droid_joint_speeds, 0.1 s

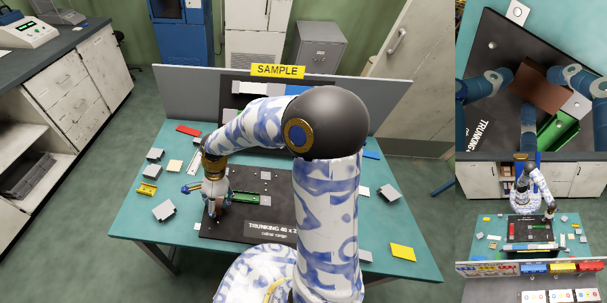R joints -19 25 22 119 -2 48 44, 320 240 909, -21 -1 -98, 98 -4 -21, 42, tips 0 -30 146, 26 12 146, -27 12 146. Torso joints 531. Base. Camera 17 161 1552, 65 8 -76, 12 -99 0

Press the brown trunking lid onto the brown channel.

[0.00, -0.03, 0.01, 0.00, 0.01, 0.03, 0.00, 0.50, 0.000, 0.000, 0.000, -0.005, 0.025, 0.001, 0.005, 0.027, -0.001, 0.000, 0.000, 0.000, 0.00]
